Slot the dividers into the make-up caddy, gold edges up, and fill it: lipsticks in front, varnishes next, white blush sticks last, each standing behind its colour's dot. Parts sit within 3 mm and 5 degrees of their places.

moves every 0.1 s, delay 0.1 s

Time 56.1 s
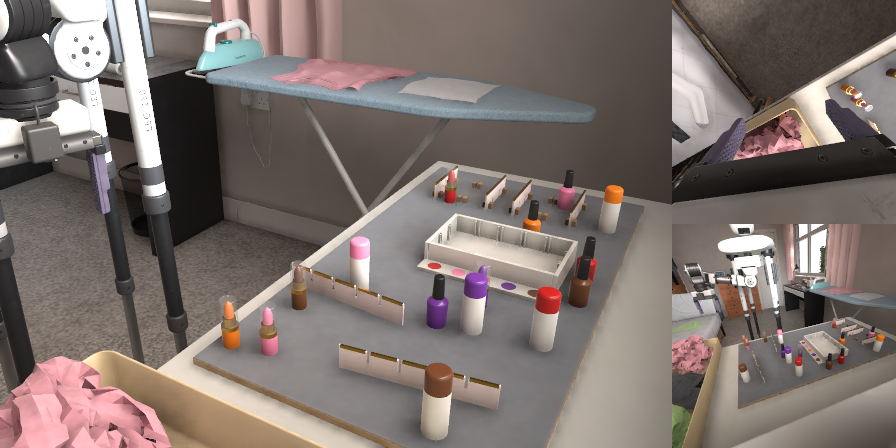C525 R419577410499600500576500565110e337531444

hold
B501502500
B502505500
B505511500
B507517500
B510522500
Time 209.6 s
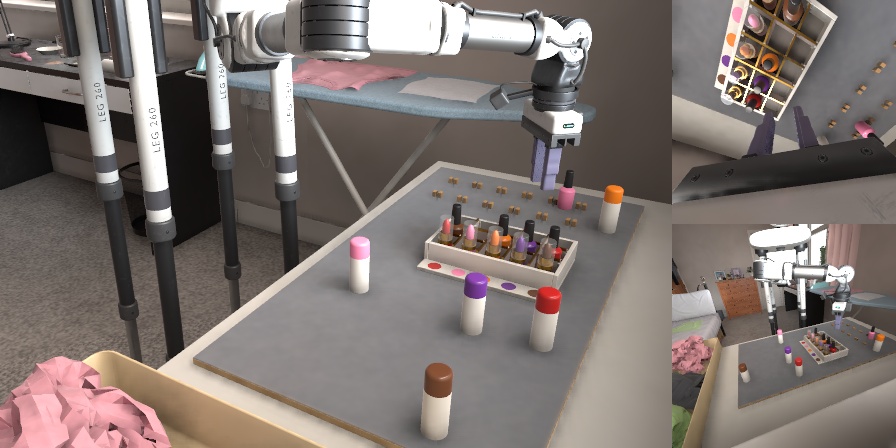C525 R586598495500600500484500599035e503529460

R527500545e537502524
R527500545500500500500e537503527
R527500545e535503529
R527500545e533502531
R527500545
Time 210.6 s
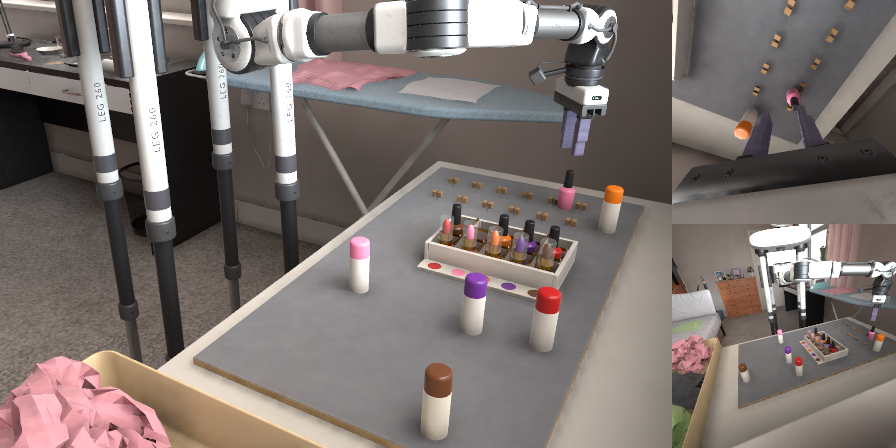C525 R613601542500600500484500599036e538534493

R502515504
hold
hold
R500500499
hold
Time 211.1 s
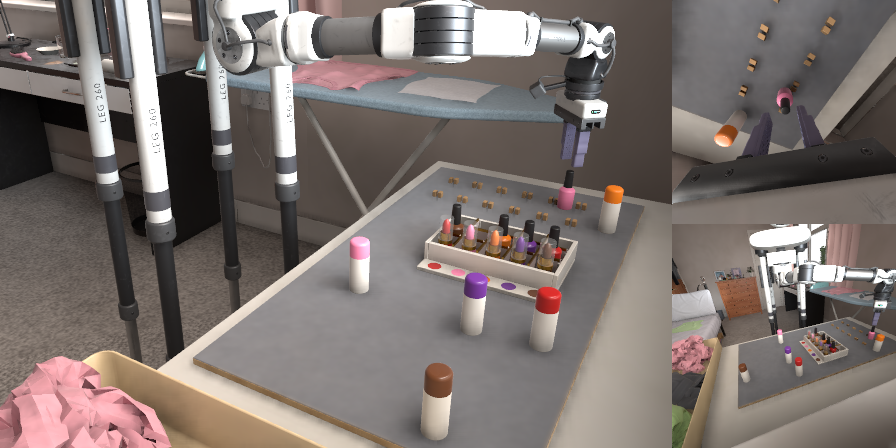C525 R615607545500600500484500599036e540537496

hold
hold
R501507501
R502515502
R501521501
R500522500
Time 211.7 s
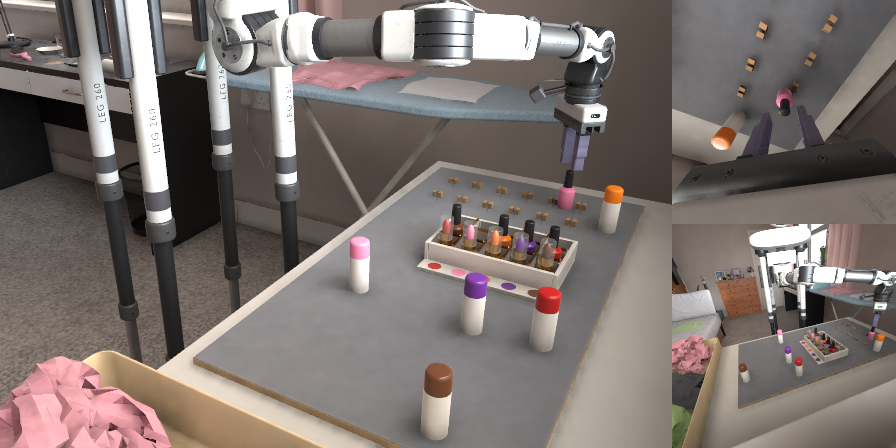C525 R616610545500600500484500599036e541539496

R500517500
R500509500
R500503500
hold
hold
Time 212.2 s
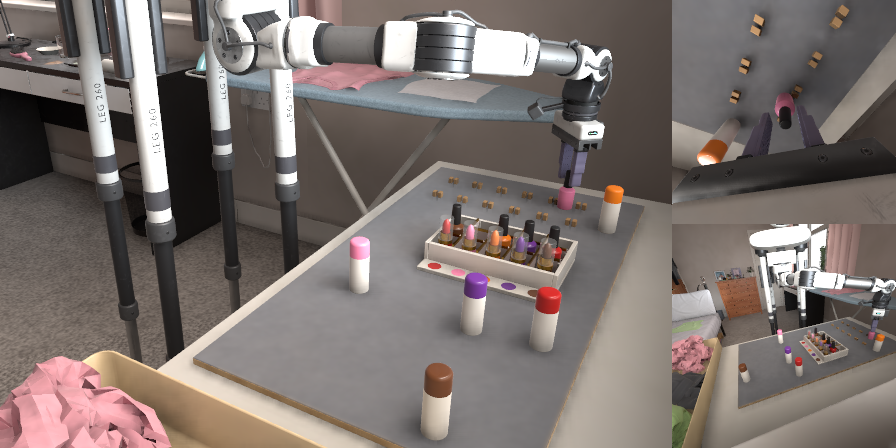C525 R616617545500600500484500599036e541543496

R500500501500500500475
hold
R500500500
hold
hold
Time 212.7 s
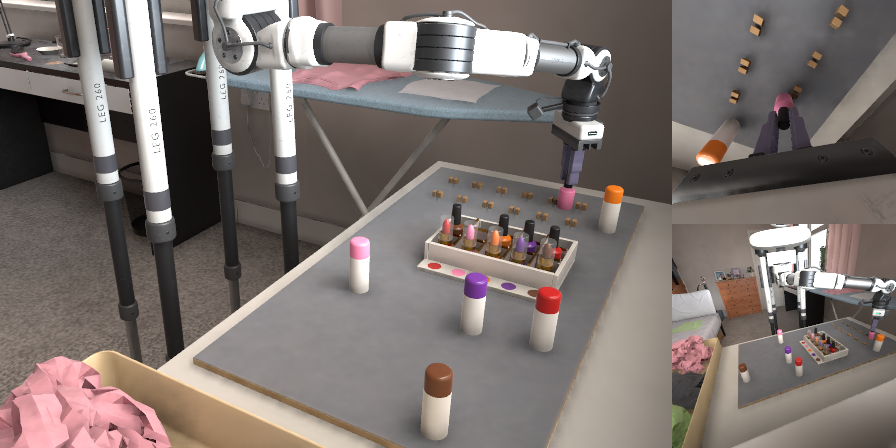C525 R616618545500600500484500599016e541543496

hold
R500500500500500500495
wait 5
R500489499
R498476498e498483498
R493463494
R488456489
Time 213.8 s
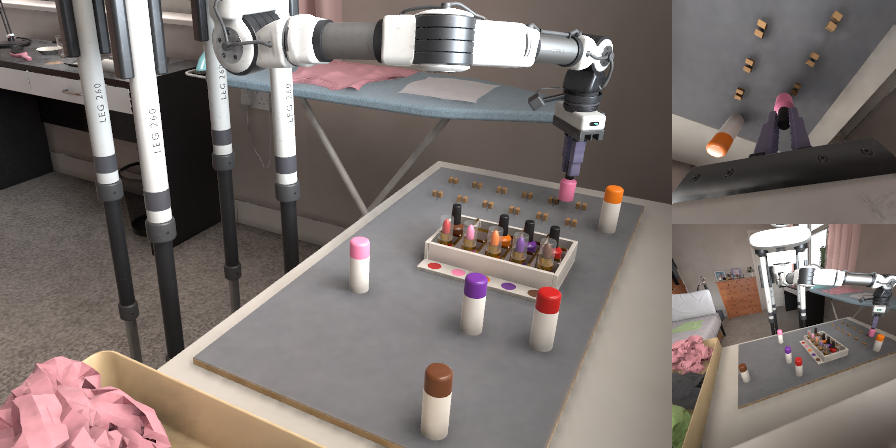C525 R615611545500600500484500599016e541540496

R481457481
R474463476e477475473
R468471471500500501500e470477468
R464479467e466482466
R462487465e464489466
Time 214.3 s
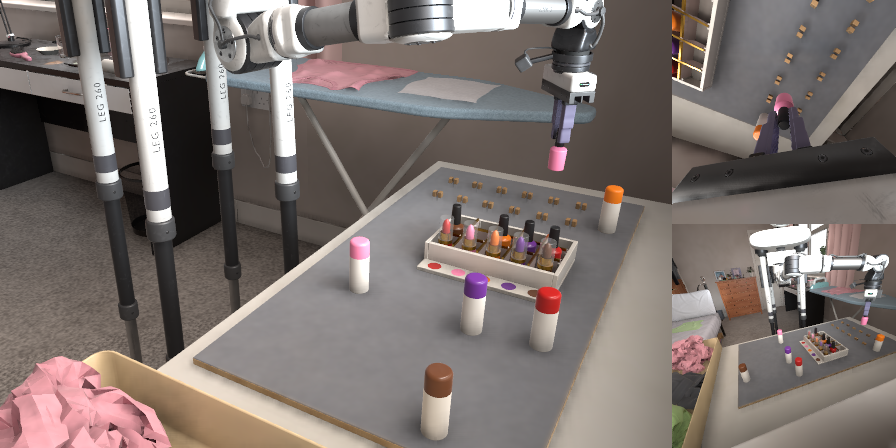C525 R602591533501600500484500599016e530528483

R462492464e461492467
R461496464e459493469
R460498464e457495471
R460500463e455497473
R461501463e455499476
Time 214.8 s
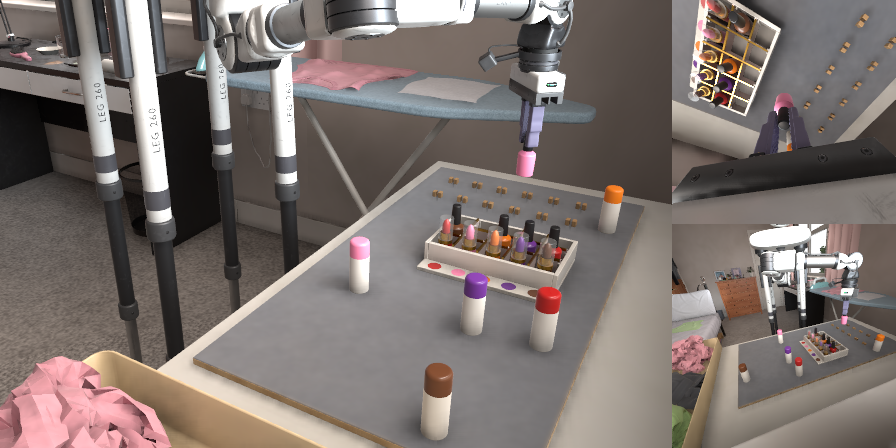C525 R582588513501600500484500599016e509523465

R462500464e454499479
R462502465e454500483
R466507469e458503486
R474512476e468506490
R486514487e483506494
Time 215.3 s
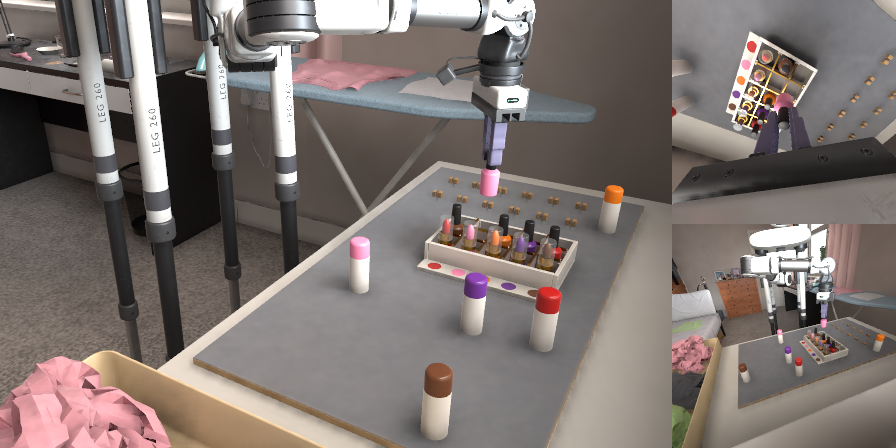C525 R562590495500600500484500599016e484523454

R495512495
R500507499
hold
hold
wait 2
R501508500499500500500
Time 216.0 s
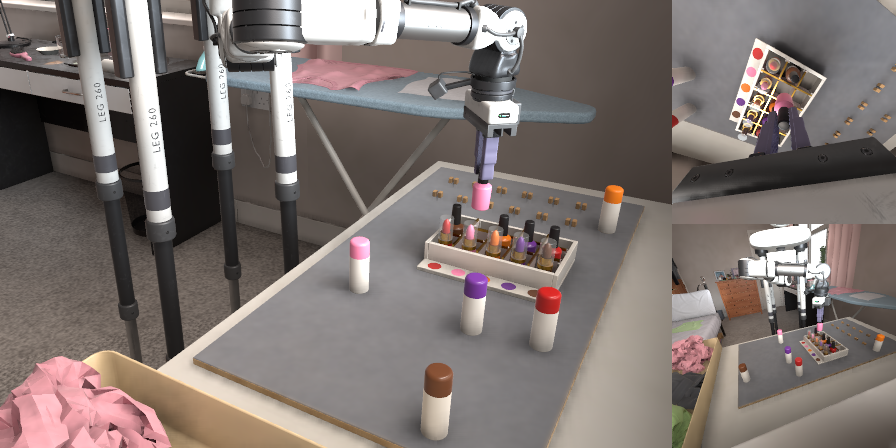C525 R560594493500600500484500599016e480525453

R501519500499500499500
R501532500
R500539500e505516498
R500538500
R500531500
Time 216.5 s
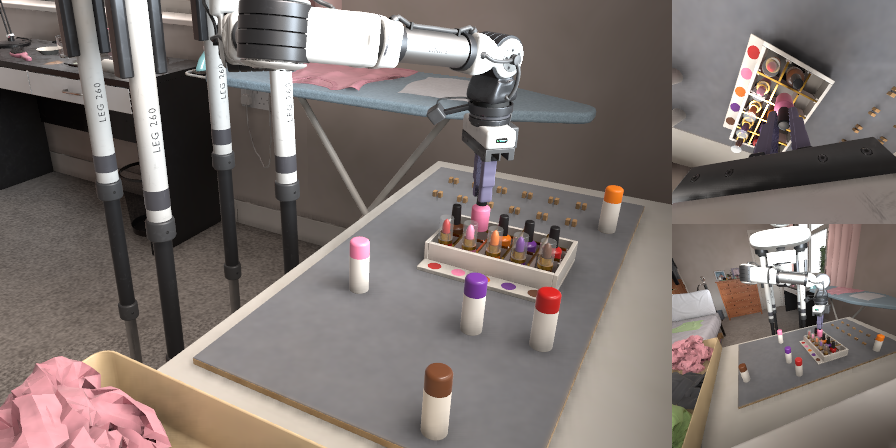C525 R561604493501600499484501599016e482531452

R500519500
R500509500500500500510
R500502500500500500508
hold
hold
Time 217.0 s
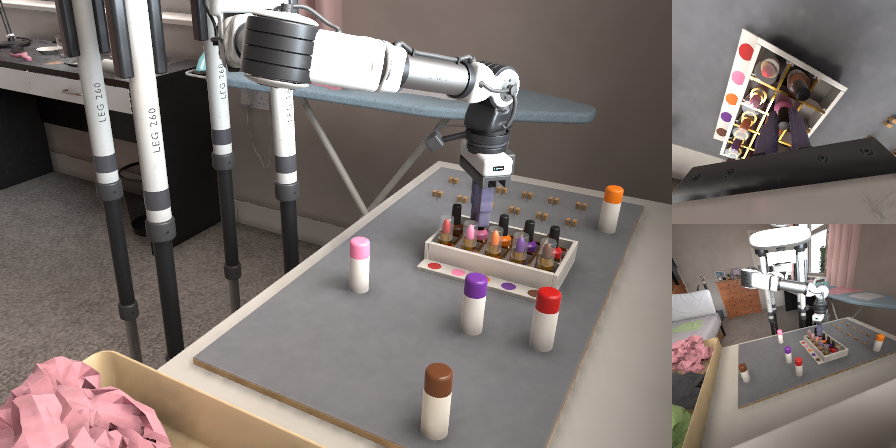C525 R561615493501600499484501599016e483536451

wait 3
R500500500
hold
hold
R500490500
R500477500
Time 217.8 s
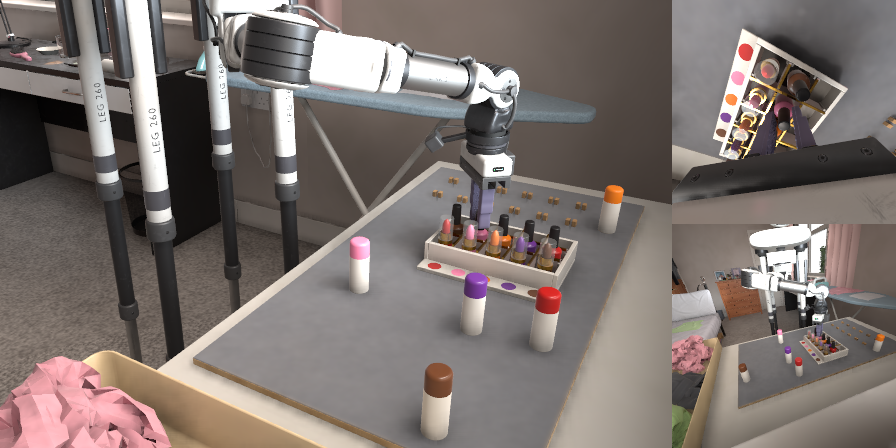C525 R561616493501600499484501599024e483536451

R499464498e494479502
R498457495500500500528e492476503
R496461482e484481501
R493471467e478489499
R490484455e473496497
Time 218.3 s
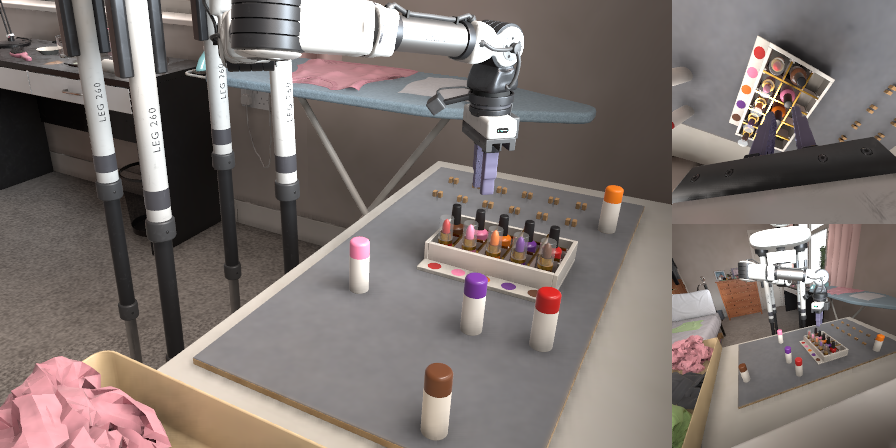C525 R560598490501600499484501599024e478527452

R488493451e474501497
R488499450e476504497
R489500449e479504498
R488501449
R488502450
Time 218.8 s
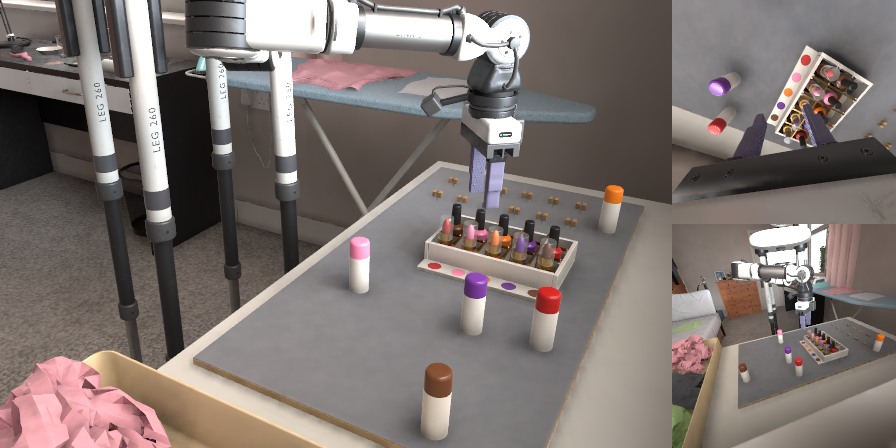C525 R554593464501600500484500599052e465527450

R489507451
R489515454500500501500e494510498
R492524465e497511498
R495529478e499513498
R498525490
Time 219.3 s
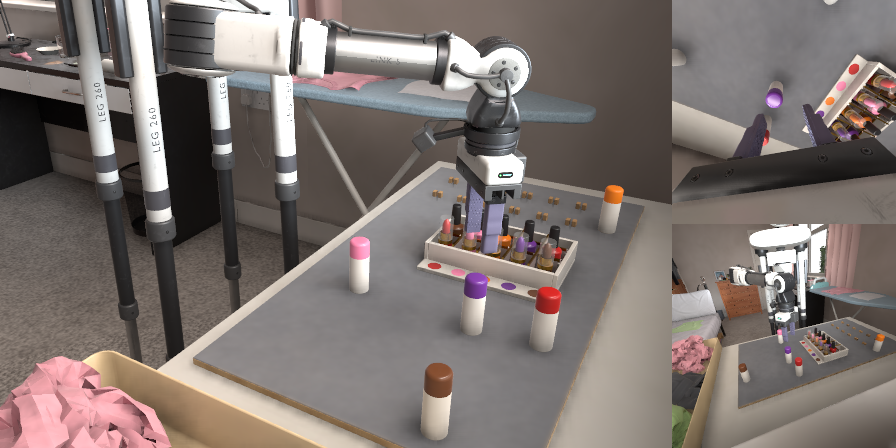C525 R549600440500600501484499599052e459533449

R499516497
R500507500
hold
hold
hold
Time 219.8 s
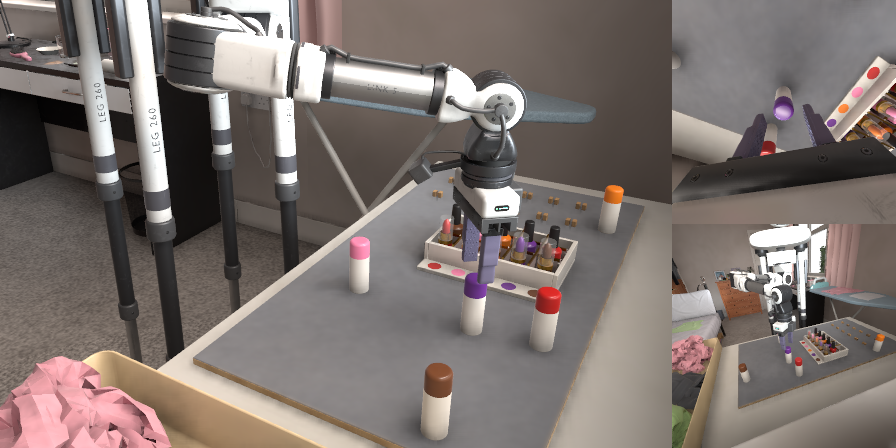C525 R548607437500600500484500599052e459537449

R500505500
R499511500
R499516499
R500517499
R500514500
R500509500
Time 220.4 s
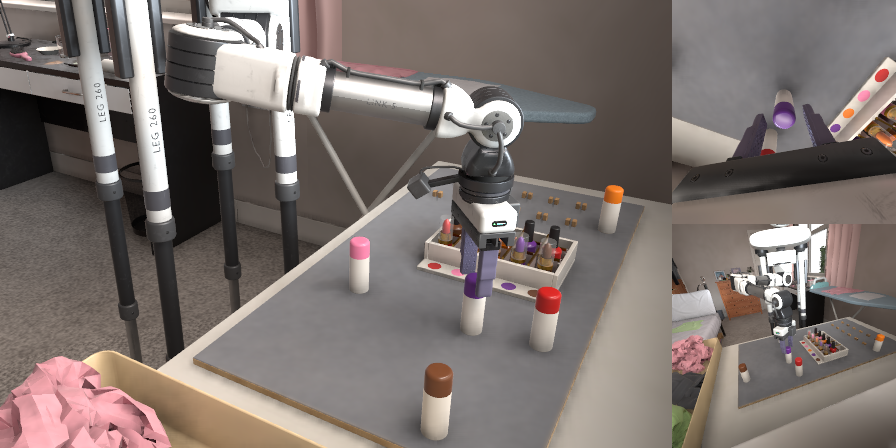C525 R548613437500600500484500599052e459540448

hold
hold
R500500501500500500474
hold
R500500500
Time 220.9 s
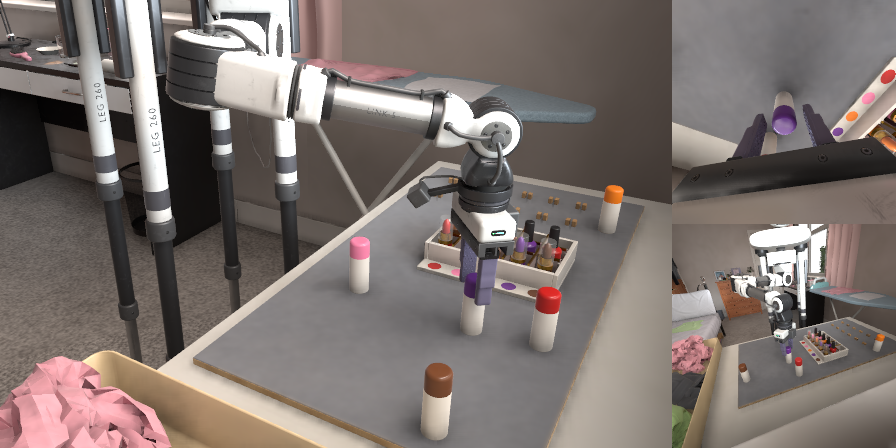C525 R548616437500600500484500599052e460541448

hold
hold
hold
hold
hold
R501489501
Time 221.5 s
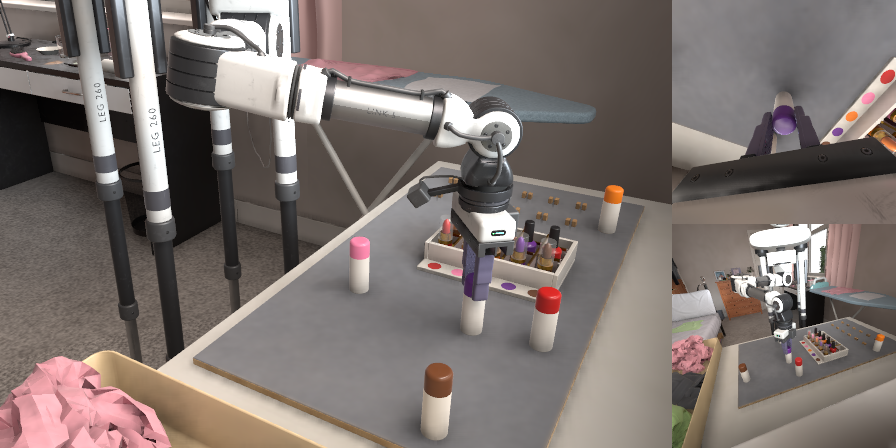C525 R548616437500600500484500599030e460541448

R502476502e501485501
R504462507e503478502
R508455513e505476503
R515457521e510476504
R520462529
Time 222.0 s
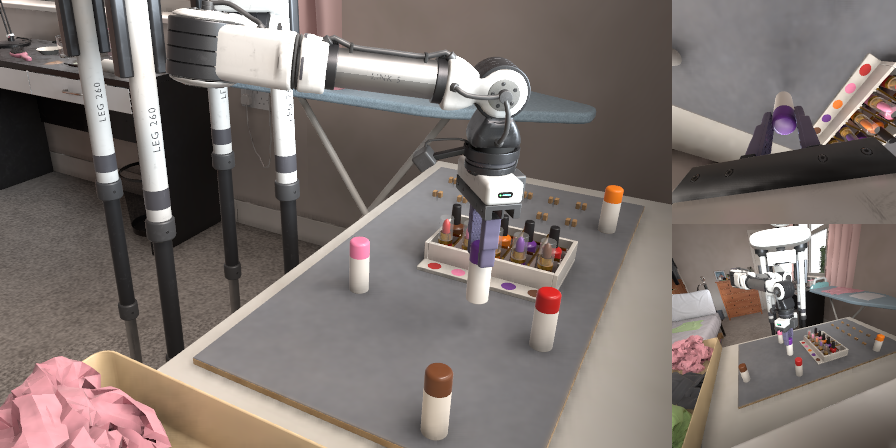C525 R550601440500600500484500599030e460534449

R525471536
R528479540
R529488542e530490505
R530493543e532492506
R530497544e534496507
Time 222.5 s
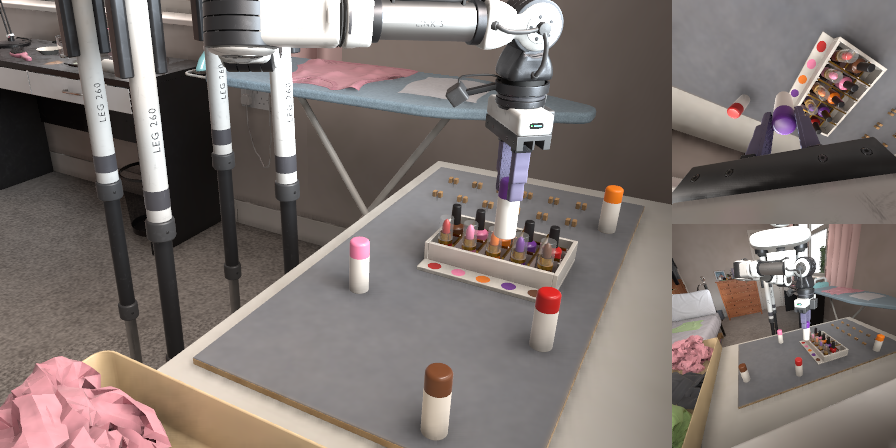C525 R561587457500600500484500599030e473526451

R530499545e536497509
R530500544e538498511
R529501543e537500512
R526507537e532503511
R520512529
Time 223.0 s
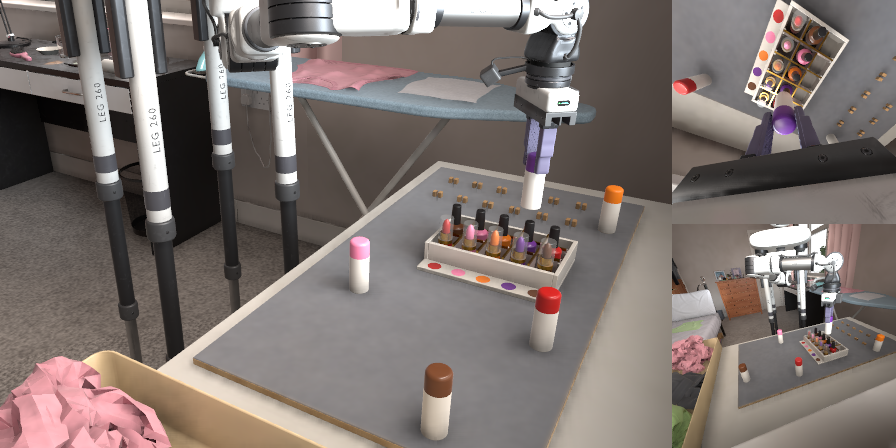C525 R578586483500600500484500599030e492524457

R511514517
R504512506
R500507500
hold
hold
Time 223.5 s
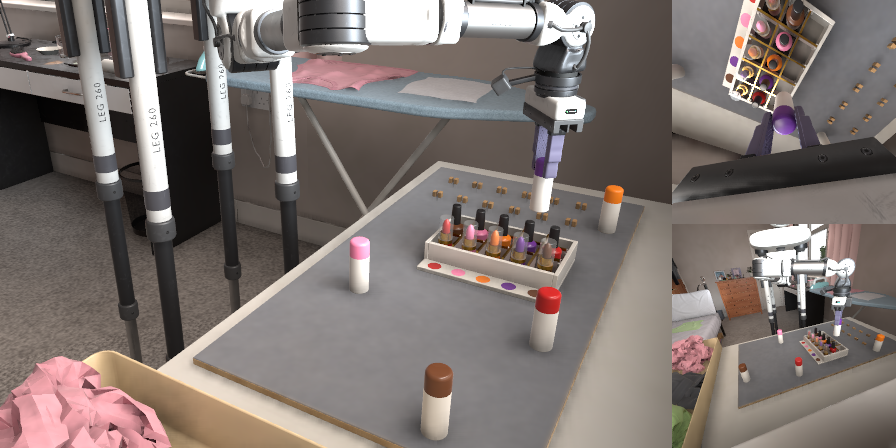C525 R584592491500600500484500599030e500527459

hold
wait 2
R500508500
R499519500501500500500
R499532500e500514497
R499539500e503517498
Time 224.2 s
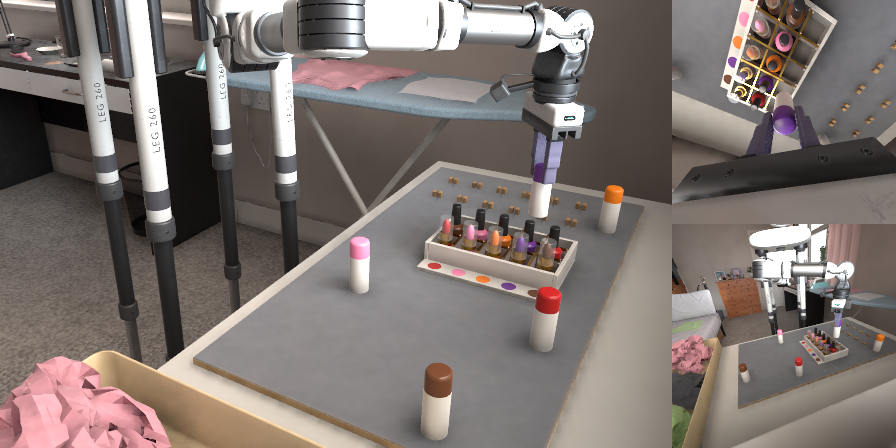C525 R584596491500600500484500599030e500530459

R500538500e502517498
R500531500
R500519500
R500509500500500500510
hold
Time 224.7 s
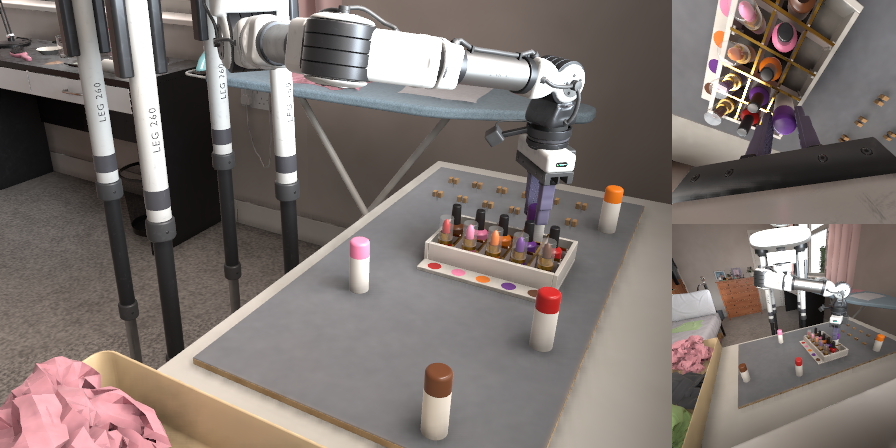C525 R584613491500600501484499599030e501537458

hold
hold
R500501500
hold
hold
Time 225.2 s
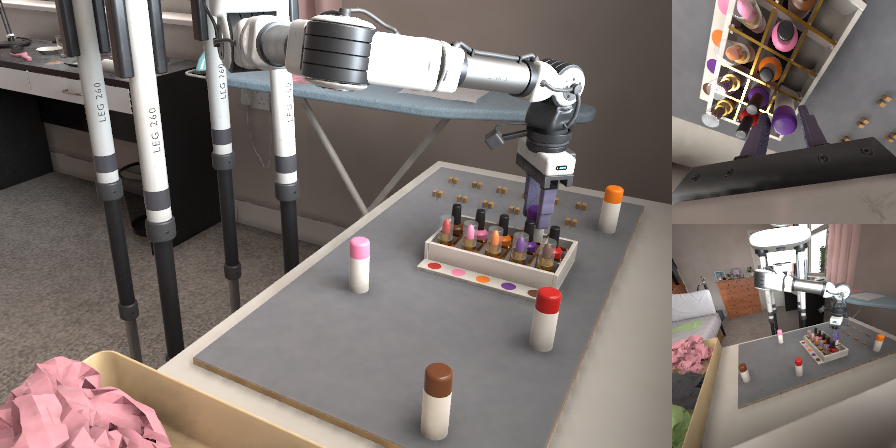C525 R584614491500600501484499599040e501538458

hold
R500490500
R501479501
R507469504e503483504
R514465509500500500511e512482509
R526472516e524489515
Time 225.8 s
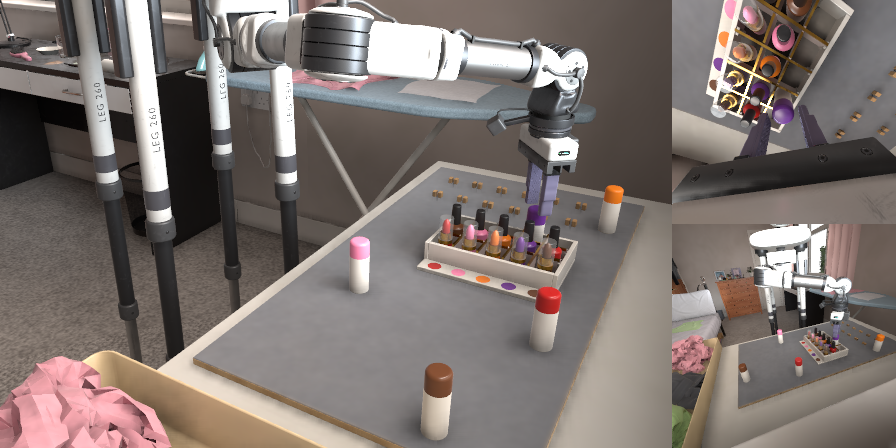C525 R585606492500600501484499599040e502534459

R536484522e534497521
R542493526e541501527
R543497526e541503530
R542500526499500499500e539505532
R542501526e538506535
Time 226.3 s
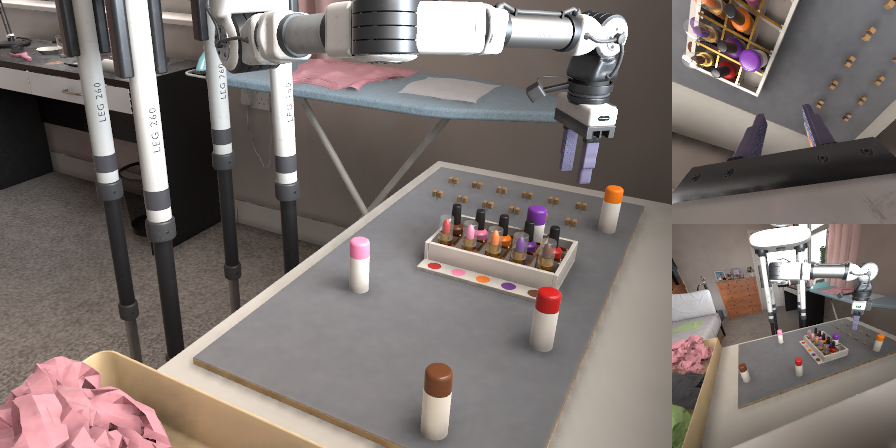C525 R601598502499600501484499599051e519532471

R543503526
R541506525
R533515520
R523521513
R512520506
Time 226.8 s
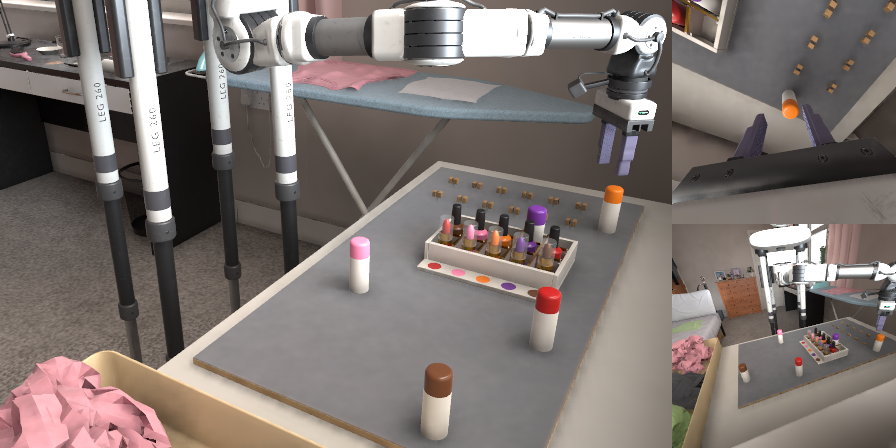C525 R624601517499600501484499599051e537538491

R504514502
R500507500
hold
hold
hold
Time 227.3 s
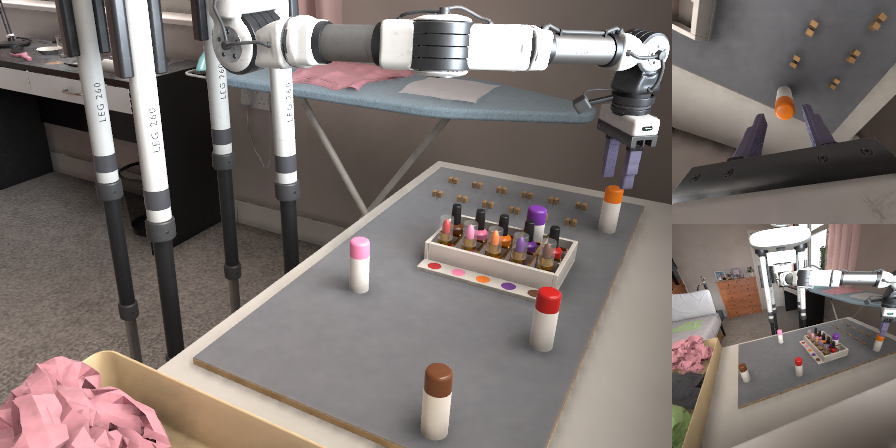C525 R627607518500600500484500599051e540542494

R500506500e501499501
R500512501
R500516501
R500517501
R500514500
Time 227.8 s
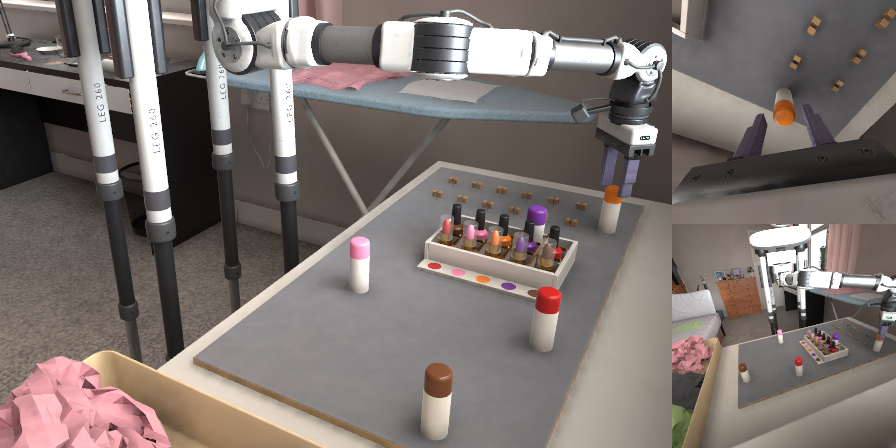C525 R627612519500600500484500599051e540543494

R500509500
hold
R500501500
R500500500500500500475
hold
hold
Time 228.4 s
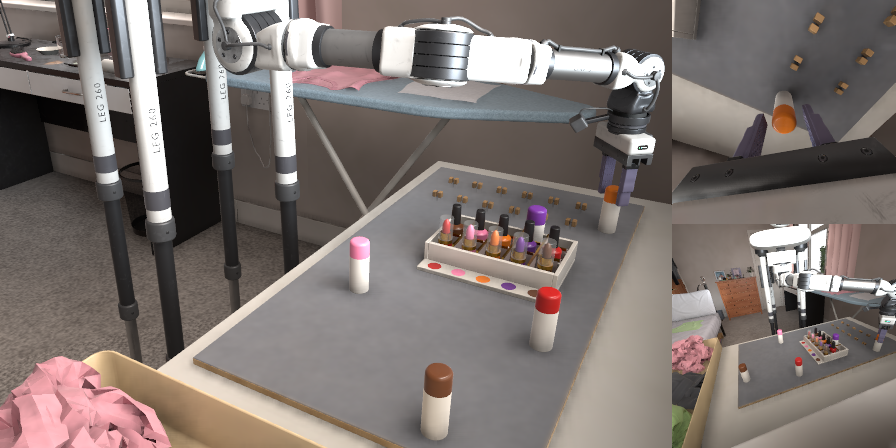C525 R627616519500600500484500599051e540546495

hold
hold
hold
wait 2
R499488500
R497475499
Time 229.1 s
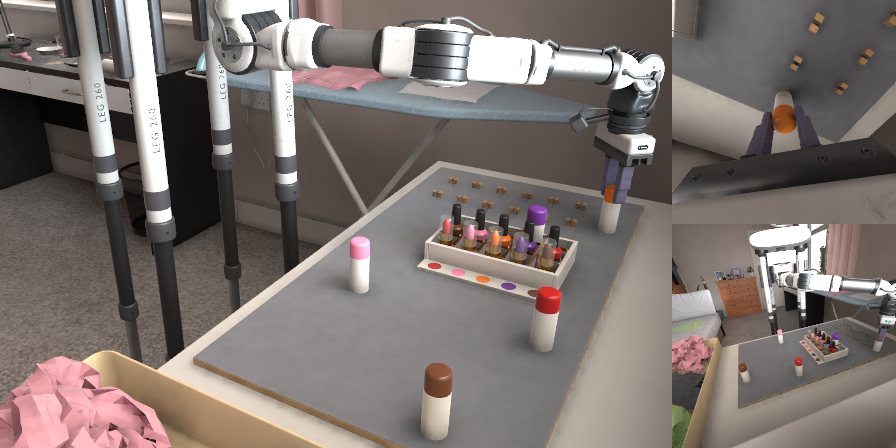C525 R627616519500600500484500599030e540546495

R492461497e494477491
R486454494e489470486
R476454489
R467461486
R459471483500500501500
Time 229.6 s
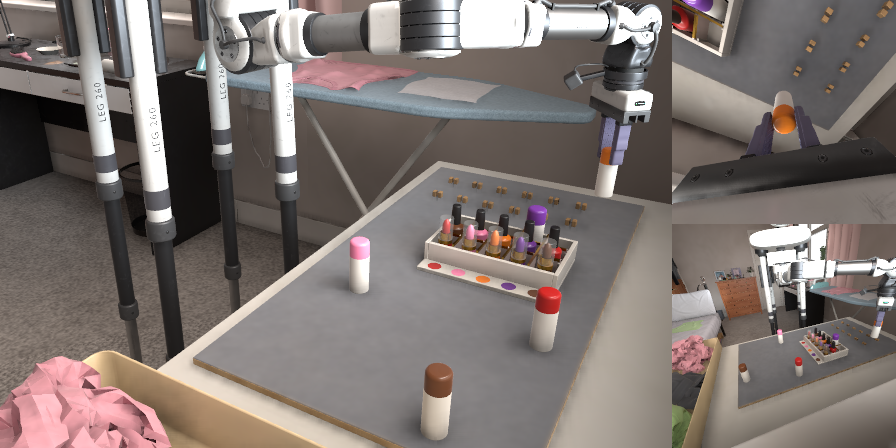C525 R619594515501600500484500599030e535534488

R454480481e461482464
R450490480e459485465
R448496479e455489466
R448499478e454493469
R449501479e454495473
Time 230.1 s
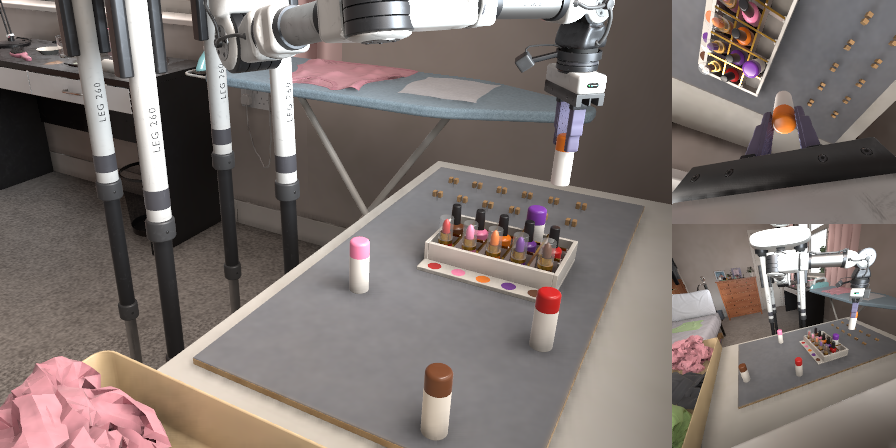C525 R594586505501600499484501599030e514525469

R453503481e456497477
R460505483e462499482
R476509490
R492511497
hold
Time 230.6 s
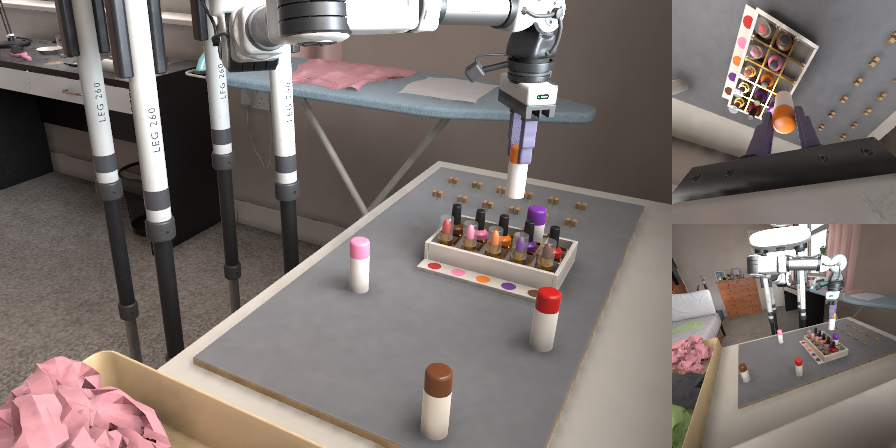C525 R575589496500600500484500599030e494524457

R501502500
hold
hold
hold
R500510500
R499521499501500499500
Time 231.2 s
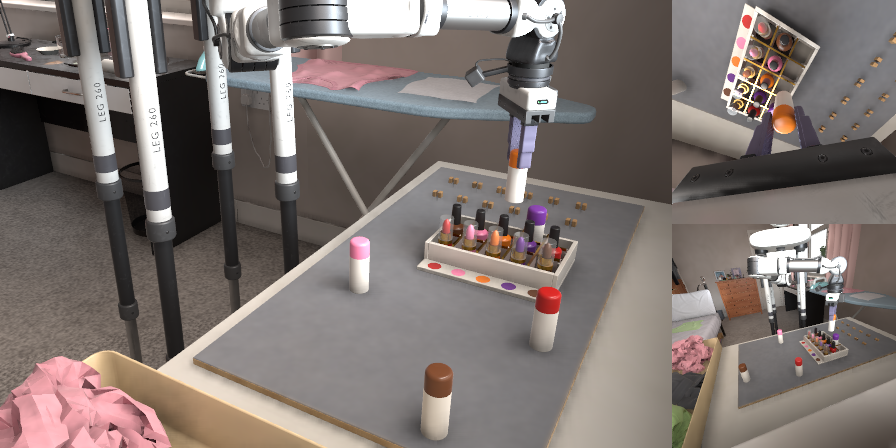C525 R575590496500600500484500599030e494525457

R499535499e499515496
R500542499
R500541501
R500534501
R500521500
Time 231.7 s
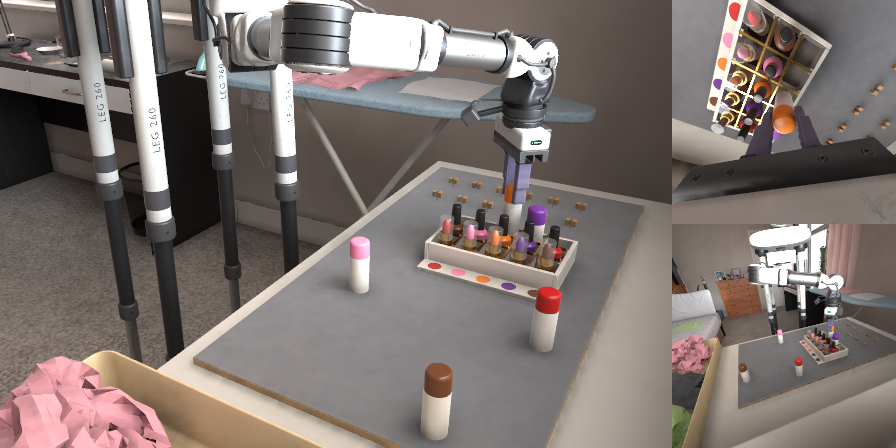C525 R575608496501600501484499599030e495534456

R500509500500500500510
R500503499
hold
hold
R500501500
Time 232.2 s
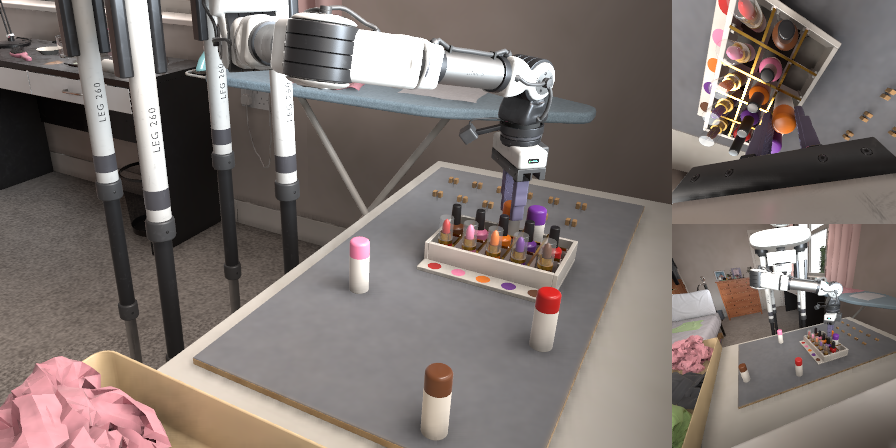C525 R575613496501600501484499599033e495537455

hold
hold
hold
R500487500e499490501
R500474499e496482501
